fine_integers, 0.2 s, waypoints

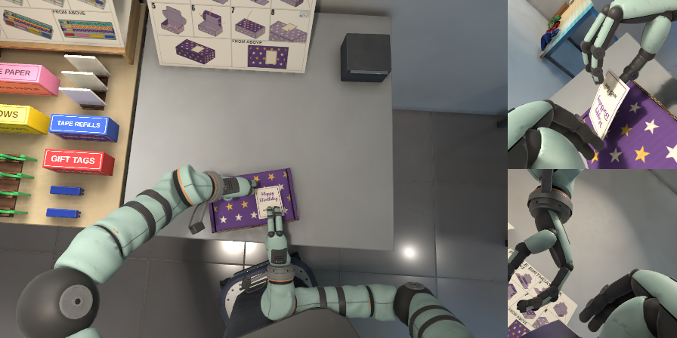R 383 -83 913, 86 -24 -45, 41 -21 89, 17, tips 12 23 105, 18 52 105, 4 53 105. L 457 -30 900, 0 0 -100, 11 99 0, 22, tips 12 -22 104, 18 -56 105, 3 -57 105. Base. Camera 347 -28 1745, 18 -6 -98, -35 -94 0
38323,-8282,91294,17750,12219,8476,1734,1244,2265,10472,1753,5244,10515,352,5275,10506,45658,-2959,90017,1754,31334,-65,2153,1224,-2241,10448,1758,-5638,10520,299,-5669,10489,0,0,0

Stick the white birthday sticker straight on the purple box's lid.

40070,-7286,90548,17778,12224,8464,1714,1221,2245,10487,1751,5251,10514,354,5298,10493,46070,-2425,90465,1592,31368,-49,2210,1316,-2152,10447,1729,-5632,10521,303,-5686,10483,-3,-1,0
